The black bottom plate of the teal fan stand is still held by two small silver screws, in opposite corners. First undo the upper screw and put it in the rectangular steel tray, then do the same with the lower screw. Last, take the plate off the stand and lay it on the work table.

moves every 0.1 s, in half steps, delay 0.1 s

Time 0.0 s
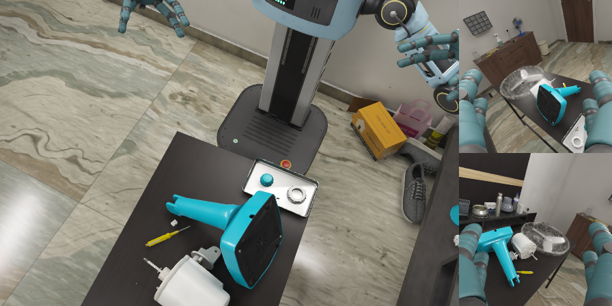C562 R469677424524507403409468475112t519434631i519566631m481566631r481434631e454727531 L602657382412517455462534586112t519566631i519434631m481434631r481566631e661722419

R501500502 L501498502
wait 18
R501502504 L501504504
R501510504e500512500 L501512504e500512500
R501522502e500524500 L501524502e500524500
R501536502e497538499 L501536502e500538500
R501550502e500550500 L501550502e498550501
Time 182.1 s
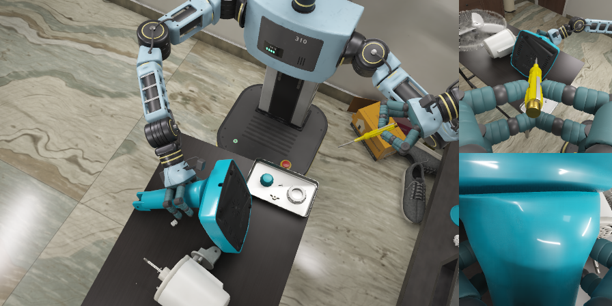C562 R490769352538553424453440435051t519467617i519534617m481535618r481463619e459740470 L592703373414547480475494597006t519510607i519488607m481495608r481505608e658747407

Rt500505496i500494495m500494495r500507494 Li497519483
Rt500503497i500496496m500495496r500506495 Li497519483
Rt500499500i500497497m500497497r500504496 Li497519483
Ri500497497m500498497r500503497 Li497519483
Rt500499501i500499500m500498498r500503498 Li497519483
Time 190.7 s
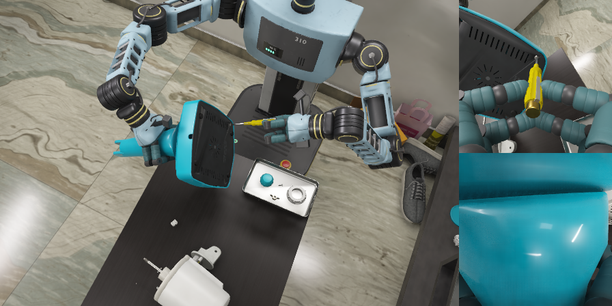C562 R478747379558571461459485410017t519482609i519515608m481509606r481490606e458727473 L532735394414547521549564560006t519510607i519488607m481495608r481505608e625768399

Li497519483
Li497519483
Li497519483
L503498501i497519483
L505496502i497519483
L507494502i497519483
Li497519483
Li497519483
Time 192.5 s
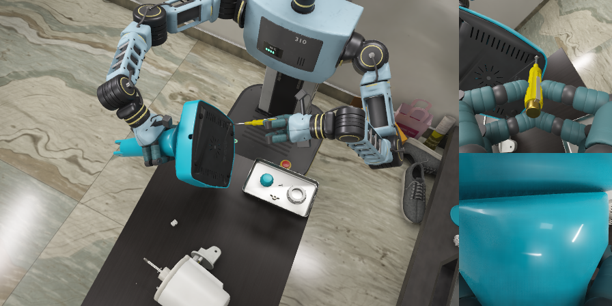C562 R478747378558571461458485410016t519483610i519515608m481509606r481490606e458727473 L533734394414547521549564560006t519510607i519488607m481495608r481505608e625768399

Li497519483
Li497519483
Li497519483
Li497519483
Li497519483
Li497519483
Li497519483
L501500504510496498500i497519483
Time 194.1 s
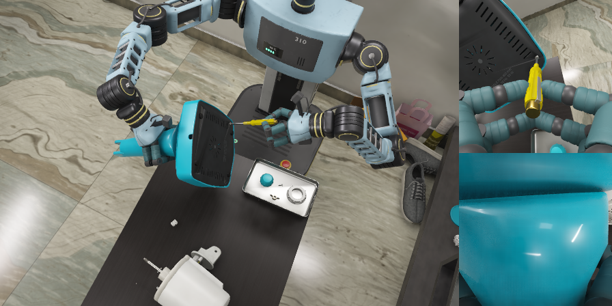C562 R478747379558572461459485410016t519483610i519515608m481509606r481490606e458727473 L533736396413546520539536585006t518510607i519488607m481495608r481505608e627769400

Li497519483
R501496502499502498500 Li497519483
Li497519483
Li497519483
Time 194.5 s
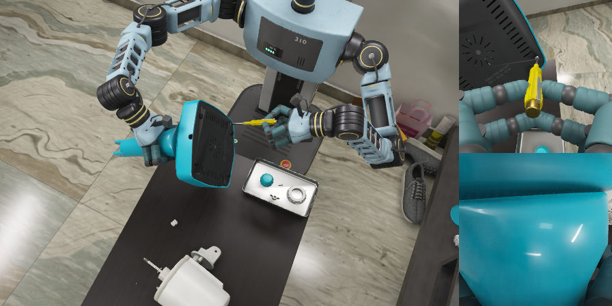C562 R478747378558571461459485410016t519483610i519515608m481509606r481490606e458727473 L533736396414546520534525591006t518510607i519488607m481495608r481505608e627769400

Li497519483
L501498504502498499500i497519483
L501498508528482494500i497519483
L504498516567460484500i497519483
L504498522600442477500i497519483
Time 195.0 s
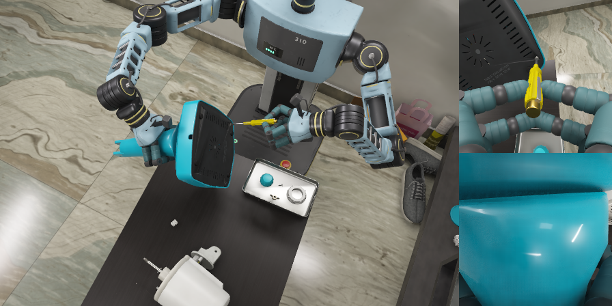C562 R478747378558571461459485410016t519483610i519515608m481509606r481490606e458727473 L533736397413546519532522592006t518510607i519488607m481495608r481505608e627769400

L504496524618432473500i497519483
R501496504 L502492525625428470500i497519483
L500488523628426471500i497519483e495486493
L497484520630426470500i497519483
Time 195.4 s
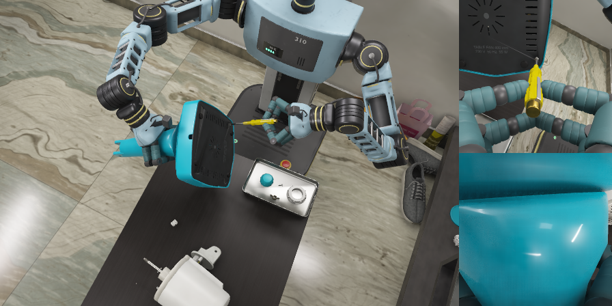C562 R478747378558571461459485410016t519483610i519515608m481509606r481490606e458727473 L534735400414548518499464593006t518510607i519488607m481495608r481505608e629768399

L496482518630424470500i497519483
L492478513630424470500i497519483
Ri500484482m500486482r500512490 L491478510628426471500i497519483
L489478506628426471500i497519483
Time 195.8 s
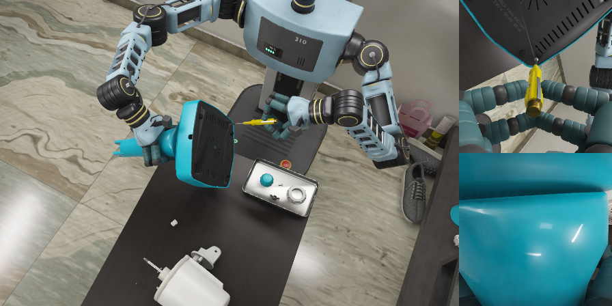C562 R478747378558571461459485410016t519483610i519515608m481509606r481490606e458727473 L533733402415550517460418541006t518510607i519488607m481495608r481505608e628765398

L489478500628426471500i497519483
L490480495630426470500i497519483
L490482491628426471500i497519483e480480492
L493486492602440476500i497519483
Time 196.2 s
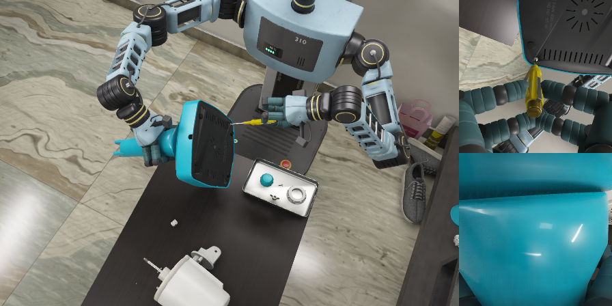C562 R478747378558571461458485410016t519483610i519515608m481509606r481491606e458727473 L531730402416551519446425463006t518510607i519488607m481495608r481505608e626760396

Li497519483
L497496499530482494500i497519483
Li497519483
L501498502i497519483
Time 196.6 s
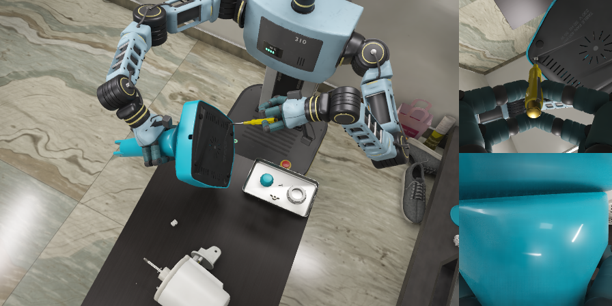C562 R478747378558571461458485410016t519483610i519515608m481509606r481491606e458727473 L530728401417551520454456423006t518510607i519488607m481495608r481505608e625759395

Li497519483
Li497519483
Li497519483
L503498503490506502500i497519483
L508498505476514504500i497519483
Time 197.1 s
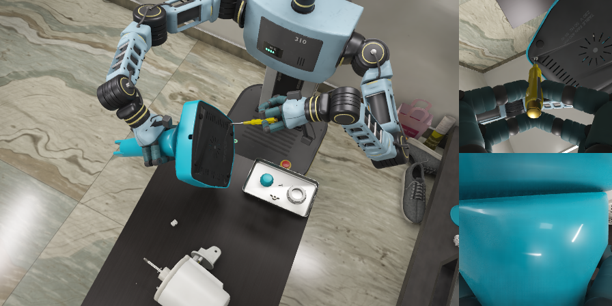C562 R478747378558571461458485410016t519483610i519515608m481509606r481491606e458727473 L530728401416551520455457422006t518510607i519488607m481495608r481505608e625759395

L513500508449530512500i497519483
L517504511418548519500i497519483
L517510511394562525500i497519483
L515514512380568528500i497519483
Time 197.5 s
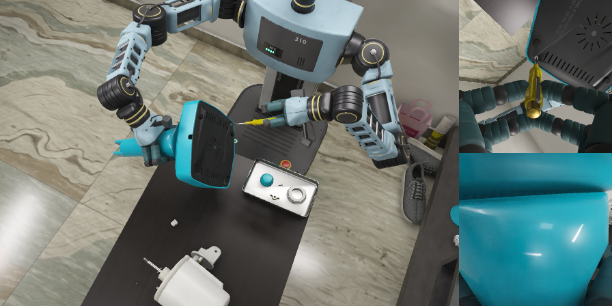C562 R478747378558571461458485411016t519483610i519515608m481509606r481491606e458727473 L532729402416551519447434447006t519510607i519488607m481495608r481505608e625759396

L513518508375572530500i497519483
L514518503372574529500i497519483
L512520498372574529500i497519483e509530512
L511518494372574529500i497519483e502530512
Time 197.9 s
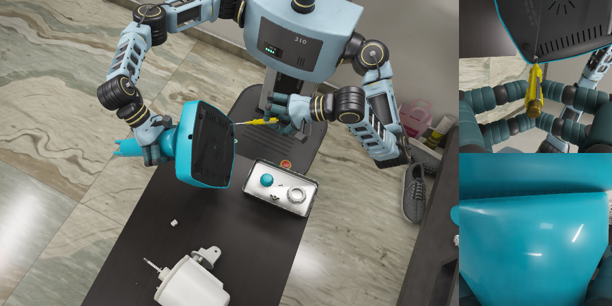C562 R478747378558571461458485411016t519483610i519515608m481509606r481491606e458727473 L534731403415550517454414522006t519510607i519488607m481495608r481505608e628763397

L507518491372574529500i497519483
L506514487372574529500i497519483
L505512483372574529500i497519483
L501508480373574531500i497519483
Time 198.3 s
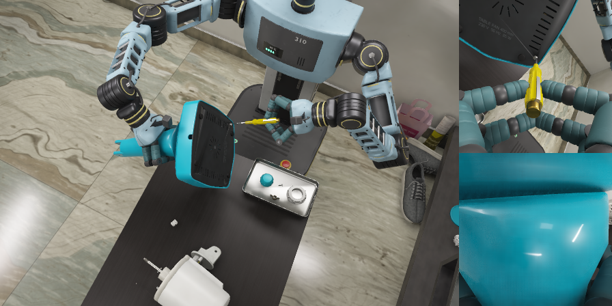C562 R478747378558571461458485411016t519483610i519515608m481509606r481491606e458727473 L535734401414548517488448585006t519510607i519488607m481495608r481505608e629767399

L499504479373574531500i497519483
L496500478373574531500i497519483
L494496479372574529500i497519483
L493492481374572528500i497519483e473500495
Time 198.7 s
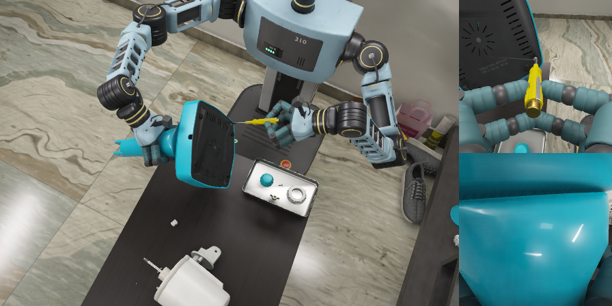C562 R478747378558571461458485411016t519483610i519515608m481509606r481491606e458727473 L535735397413546519530516594006t519510607i519488607m481495608r481505608e628769400

L491492488400558523500i497519483
L494494494437536514500i497519483
L496498499i497519483
Li497519483
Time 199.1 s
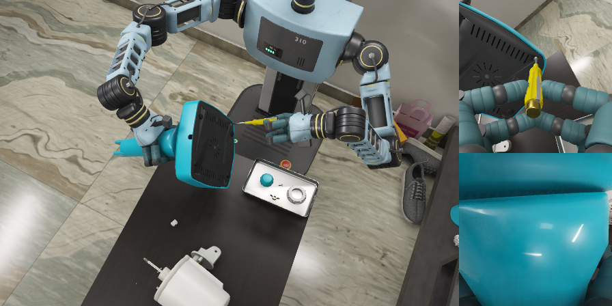C562 R478747378558571461458485411016t519483610i519515608m481509606r481491606e458727474 L533734395414547521549562562006t519510607i519488607m481495608r481505608e625769399

Li497519483
Li497519483
Li497519483
Li497519483
Li497519483
Li497519483
L500500500i497519483
Li497519483
Li497519483
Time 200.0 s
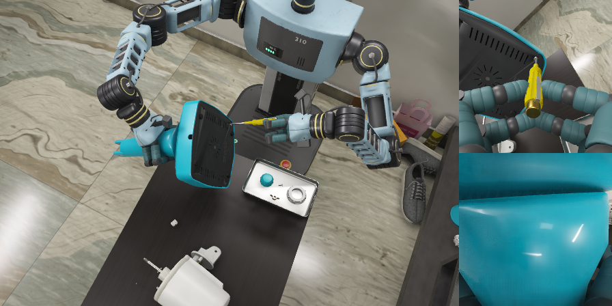C562 R478747378558571461458485411016t519483610i519515608m481509606r481491606e458727474 L533734395414547521549563560006t519510607i519488607m481495608r481505608e624769399

Li497519483
L497500503i497519483
Li497519483
Li497519483
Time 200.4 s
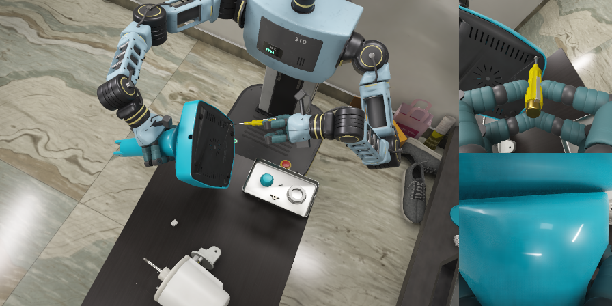C562 R478747378558571461458485411016t519483610i519515608m481509606r481491606e458727473 L533735394414547521549563560006t519510607i519488607m481495608r481505608e624769399

Li497519483
Li497519483
Li497519483
Li497519483
Li497519483
L505502507528484494500i497519483
L507506512567462484500i497519483
L509506518600442477500i497519483
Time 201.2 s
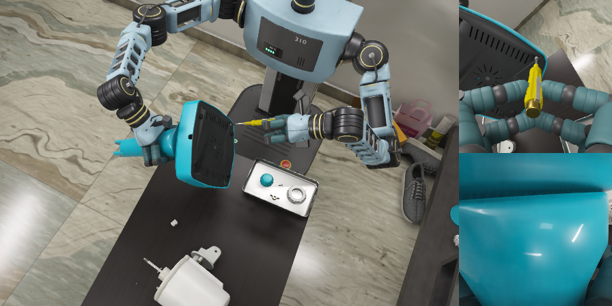C562 R478747378558571461458485410016t519483610i519515608m481509606r481491606e458727473 L532735395414547521548561562006t519510607i519488607m481495608r481505608e624769399

L510506522620430472500i497519483
L509502524626426472500i497519483
L507498525630424470500i497519483e511498500
L502494525630424470500i497519483e504494499
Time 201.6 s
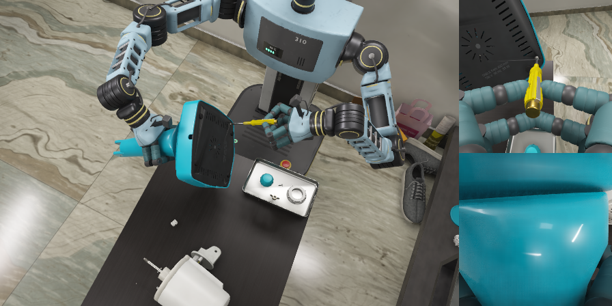C562 R478747378558571461458485410016t519483610i519515608m481509606r481491606e458727473 L534736397414547519525508596006t519510607i519488607m481495608r481505608e628769400

L500490523631424470500i497519483e498490494
L497486522631424470500i497519483e493484492
L497482520631424470500i497519483
L495480517631424470500i497519483
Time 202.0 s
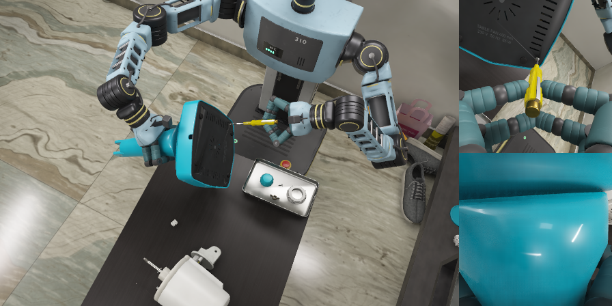C562 R478747378558571461458485410016t519483610i519515608m481509606r481491606e458727473 L534735401414548517483441579006t519510607i519488607m481495608r481505608e628768399

L491478512631424470500i497519483
L491478505631422468500i497519483
L490478502631424468500i497519483
L489480498631424470500i497519483
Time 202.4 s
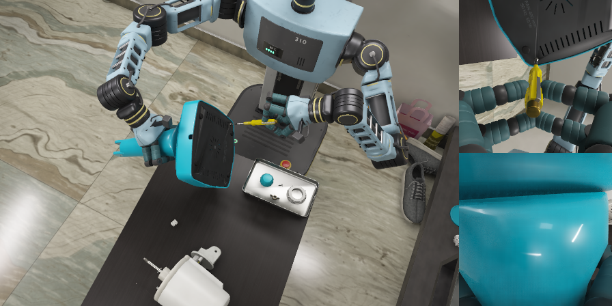C562 R478747378558571461458485410016t519483610i519515608m481509606r481491606e458727473 L533732402415550518450414509006t519510607i519488607m481495608r481505608e627764397

L489480493630424470500i497519483e482482492
L491486493602440476500i497519483
L496490495563462486500i497519483
L498496501530482494500i497519483
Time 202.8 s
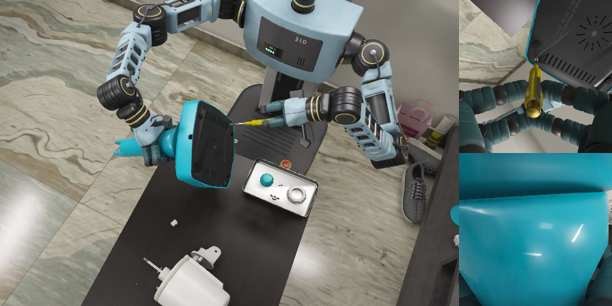C562 R478747378558571461458485410016t519483610i519515608m481509606r481491606e458727473 L531729401417551520449443436006t519510607i519488607m481495608r481505608e624760396

Li497519483
Li497519483
L501498502i497519483
Li497519483
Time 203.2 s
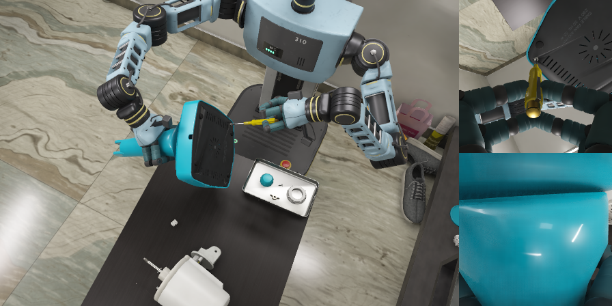C562 R478747378558571461458485410016t519483610i519515608m481509606r481491606e458727473 L530729401417551520453453425006t519510607i519488607m481495608r481505608e624760396

Ri500483481m500486483 L505498502492504501500i497519483
L508498505478512504500i497519483
L513500508449530512500i497519483
L516506509418548519500i497519483
L516510509394562525500i497519483
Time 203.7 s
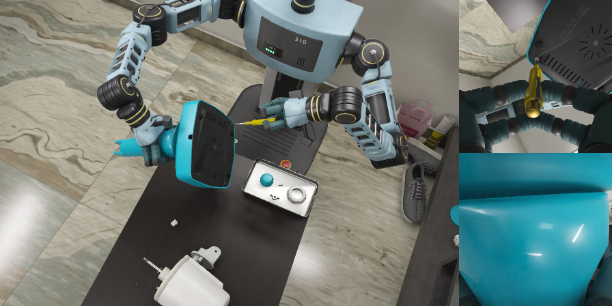C562 R478747378558571461458485410016t519483610i519515608m481509606r481491607e458727473 L531729401417552519450444433006t519510607i519488607m481495608r481505608e625760396

L515516507382568527500i497519483
L514518503379572529500i497519483
L513518500376572528500i497519483
L511518496374572528500i497519483e507528512
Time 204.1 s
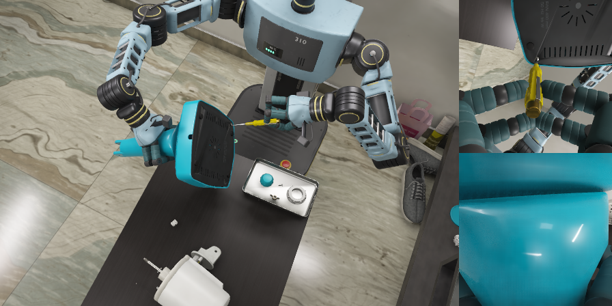C562 R478747378558571461458485411016t519483610i519515608m481509606r481491607e458727473 L534731402416551518448415496006t519510607i519488607m481495608r481505608e627763397

L510518492375572530500i497519483e505530513
L507516489375574530500i497519483e502528512
L505514485374574528500i497519483e502526510
L502510482374572528500i497519483
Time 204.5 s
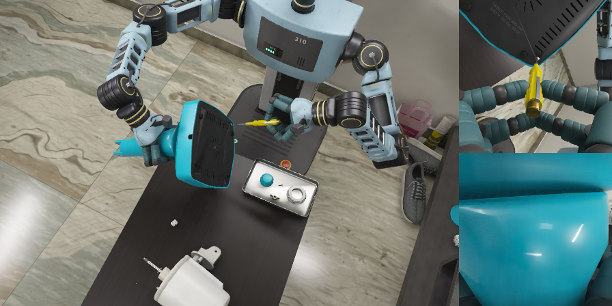C562 R478747378558571461458485411016t519483610i519515608m481509606r481491607e458727473 L535734400414548517479437575006t519510607i519488607m481495608r481504608e628768399

L500508481374572528500i497519483
L497502480375572530500i497519483
L497498480375572530500i497519483
L495494481375572530500i497519483
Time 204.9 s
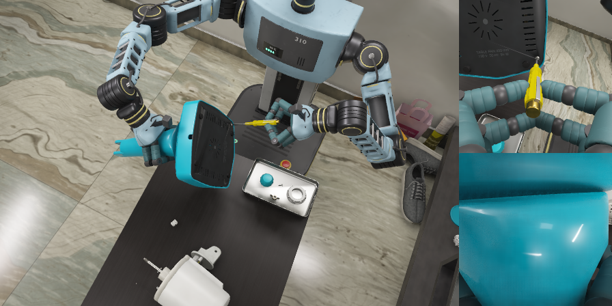C562 R478747378558571461458485411016t519483610i519515608m481509606r481491607e458727473 L535735397414547518516490598006t519510607i519488607m481495608r481504608e628769400

L494492483377572530500i497519483
L491492488402558523500i497519483
L494494496437536514500i497519483
L496496499i497519483
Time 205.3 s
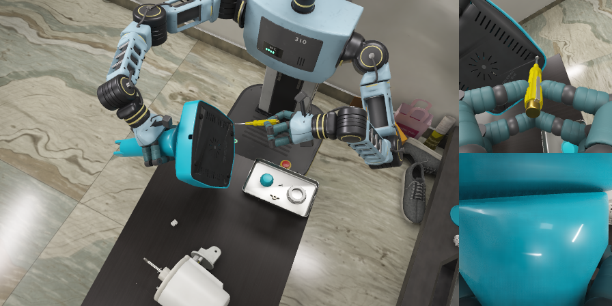C562 R478747378558571461458485411016t519483610i519515608m481509606r481491607e458727474 L534735394414546521546554571006t519510607i519488607m481495608r481505608e626769399

L499498503i497519483
Li497519483
Li497519483
Li497519483
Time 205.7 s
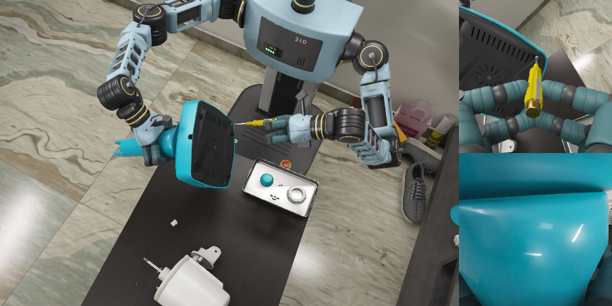C562 R478747378558571461458485411016t519483610i519515608m481509606r481491607e458727474 L533734394414546521549564560006t519510607i519488607m481495608r481505608e625769399

Li497519483
Li497519483
L499500503i497519483
L495502504i497519483e490506502
Li497519483
Li497519483
Li497519483
Li497519483
